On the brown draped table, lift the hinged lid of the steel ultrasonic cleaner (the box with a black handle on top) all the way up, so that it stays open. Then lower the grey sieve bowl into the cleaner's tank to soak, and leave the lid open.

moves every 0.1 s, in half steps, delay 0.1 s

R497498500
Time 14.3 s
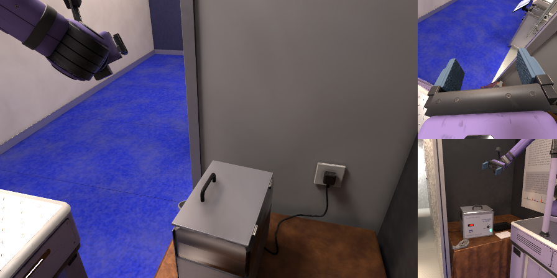C532 R438544411481531593590467529094e378465321

R504506499
R513516497497502500500
R528532496492506499500
R541546494486514498500
R544550491479520499500
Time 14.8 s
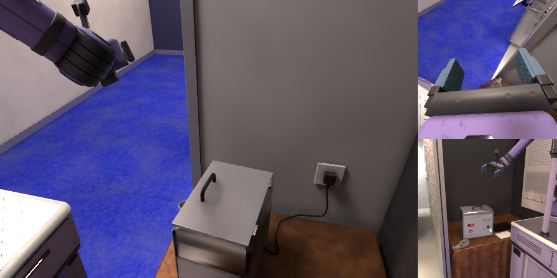C532 R444551410486536592591468526094e383466324

R539546492475522497500
R537540492472524497500
R534538491473526498500
R523528494480520498500
hold
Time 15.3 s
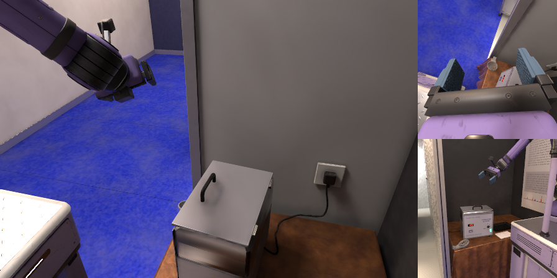C532 R454561408504555584595471514094e384466326

R500500500497502500500e507500489
R497498500e509500483
Re510500484
hold
Re509500488
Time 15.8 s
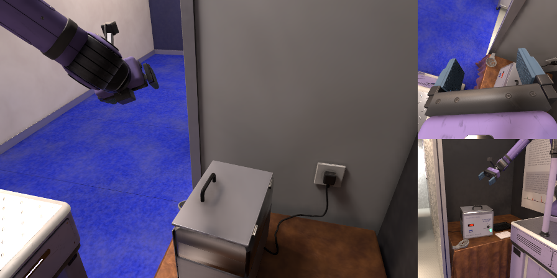C532 R454562408506557582595471513094e386466323

hold
Re509500485
hold
Re510500484
R497498500500500500460
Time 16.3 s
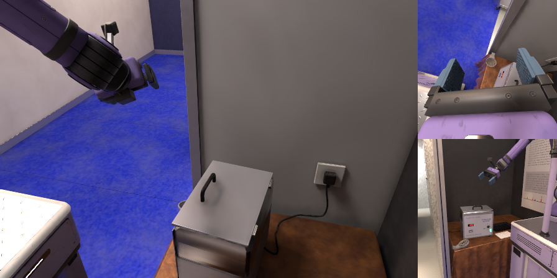C532 R454562408506557582595470514094e388466321

R511510494490508500460
R522528496480518500460e511504501
R531538494476522498475
R533538490473524498500
R531536491470524498500
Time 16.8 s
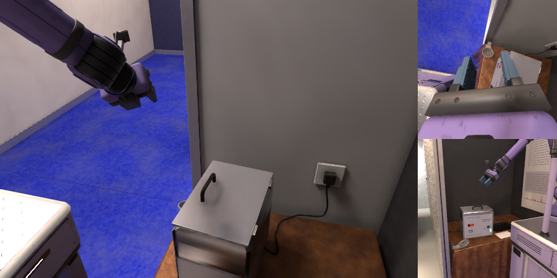C532 R461570406518570570596472504046e392468321

R533536490472526497500
R533536490472524497500
R530536489473524498500
R527532492475522497500
R525530490476520496500e489512564
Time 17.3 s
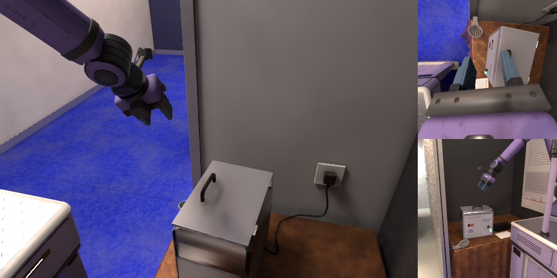C532 R469579404531582547595469491046e393469329

R524530492478520497500e489516567
R526530487476522498500e485520578
R527532489473524498500e479528593
R529532488472524497500e478536601
R529534488472524497500e479544606
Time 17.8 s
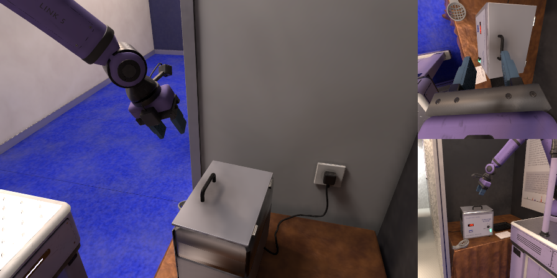C532 R477588401539589521591464480046e390474349

R529536488472526497500e481552606
R530538487472526497500
R533544487475522497500
R536550487478518497500e521562572
R528546491486512498500e529544543
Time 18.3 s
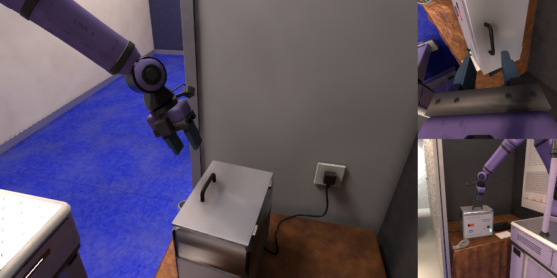C532 R487599398543590490585456471046e387488376

R517532492494506499500e525524519
R503516498e514510505
hold
R497496500
hold
hold
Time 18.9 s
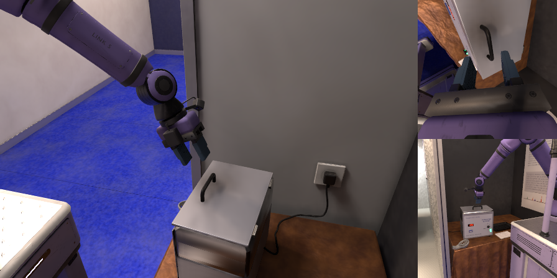C532 R490605397543589484584454469046e392495381

hold
R496496498
R494494499
hold
R497498500
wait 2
R496504498
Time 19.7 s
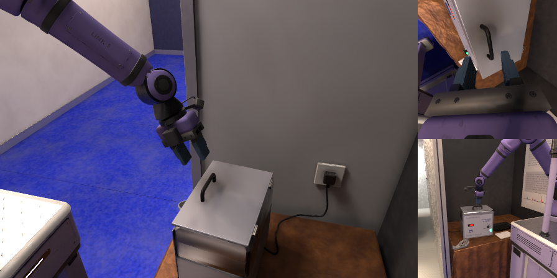C532 R490605397543589484584454469046e392494381

R492516496
R488536494
R484554492
R484562490e504534535
R490556490
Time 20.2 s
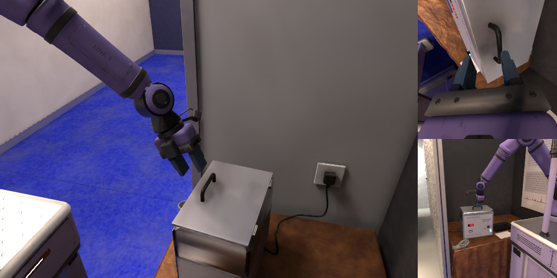C532 R487616396543589484584454469046e393500386

R498548491
R508536491
R509528495
R509524495500502500500
R506516495
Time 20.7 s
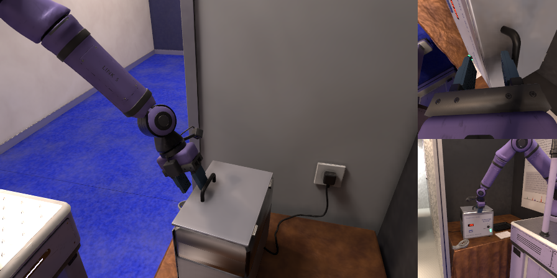C532 R489626394543589484584454469046e397505390

hold
hold
R497494500
R500484497
R506470495
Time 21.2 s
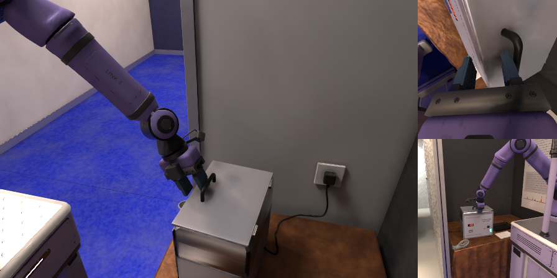C532 R490627394542589484583455469046e398507391

R512452493
R521438491
R531436488
R537440486502498499497
R540444484
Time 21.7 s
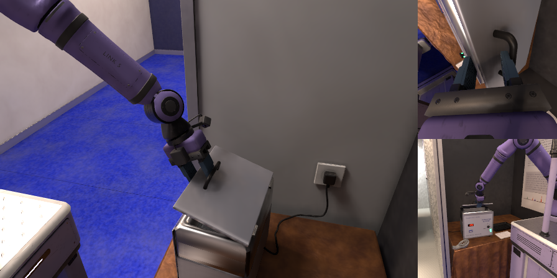C532 R496612392543589484583454469041e398499384

R542444482500500500494
R540444484
R538440483
R542442482
R548450480
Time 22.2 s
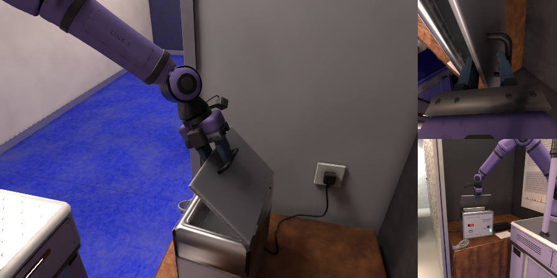C532 R507598387542589484583455469035e402495376

R556454477
R563458474e541500471
R571464470
R573470471
R572480472
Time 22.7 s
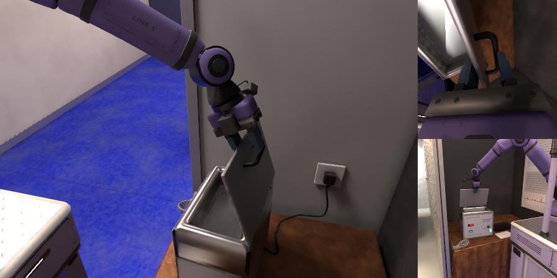C532 R525588381542589484583455469035e413496370

R572490472
R559498474
R544500481
R530502487
R521502491
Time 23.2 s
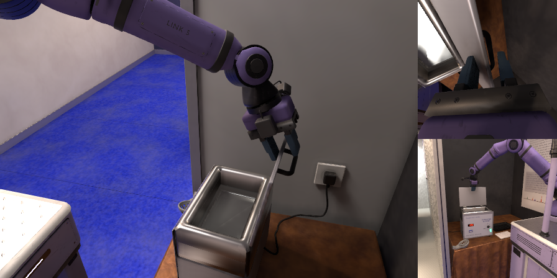C532 R540587375543589484583454469035e425502367

R511500494
hold
hold
R497498500
R497496500
R491484502
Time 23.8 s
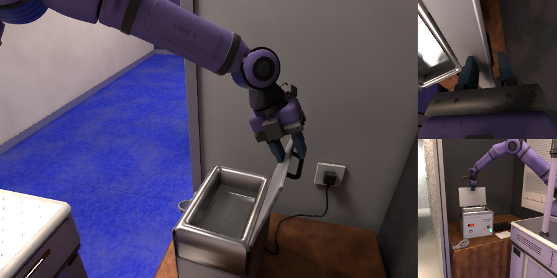C532 R542587374543589484583454469035e426503366

R482470506
R470460513
R456462522500496500500
R439478535497490500500
R426502545496482501500
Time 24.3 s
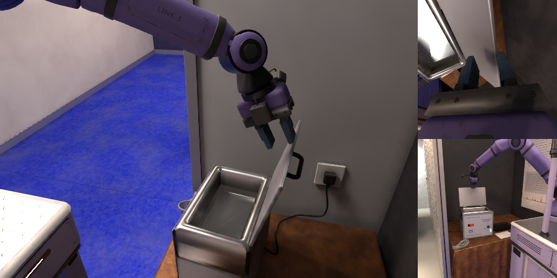C532 R533580379543589485584454472035e417496367

R421520552494474502500
R426528548492468503500
R429530548491464505500
R432530546492464503500
R432534546492464503500
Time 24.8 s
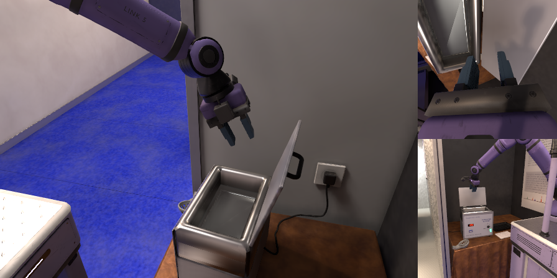C532 R515587391544589491589455498035e408491368

R433536545492464503500
R435538546492462503500
R439540542492464503500
R438546541491464505500
R441548541492464503500
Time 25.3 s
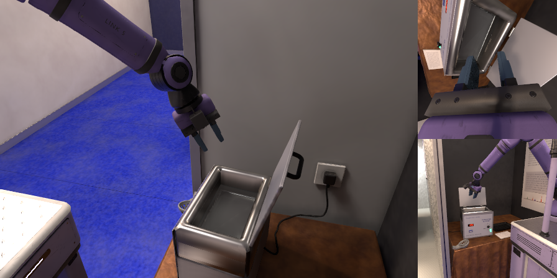C532 R497599404543590500584459535035e402489369

R442552540492464503500
R446554537492464503500
R448558538491464502500
R450562534492464503500
R453568534492462503500
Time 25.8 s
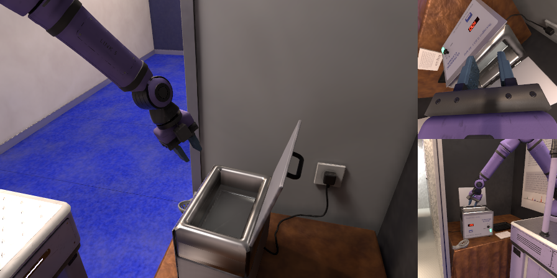C532 R483615415540591507568465564035e403493374

R461568528492464503500
R463574527492464503500
R468574525492464503500
R472578522492462503500
R478578520492464503500
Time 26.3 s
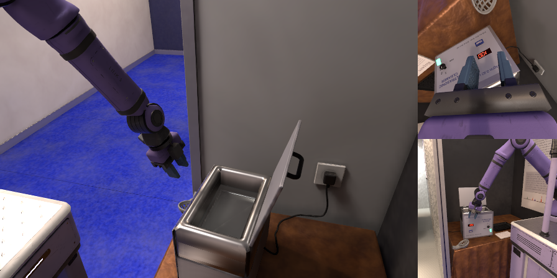C532 R474633422534593513546472584035e408501380

R481588518492466503500
R484594515494470502500
R490596510496480501500
R493590508498490501500
R498568504
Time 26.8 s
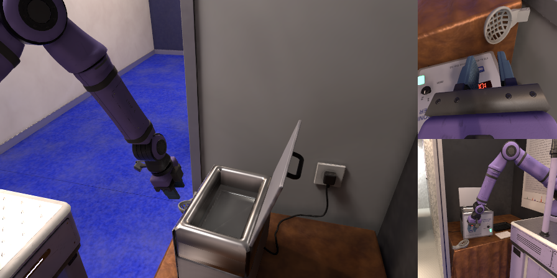C532 R471661426528595515522478595035e419521390

R498540501
R498518501
hold
hold
hold
R504508502
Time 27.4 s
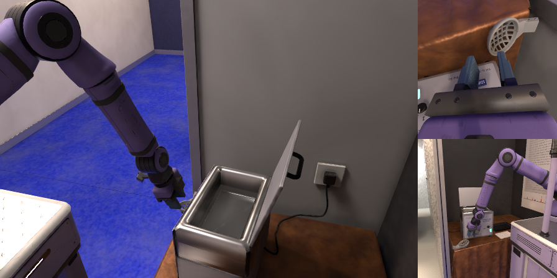C532 R471667427528595515522478595035e421526392

R512522503
R519540505500498500500
R525548509500496500500
R521546507
R514536505
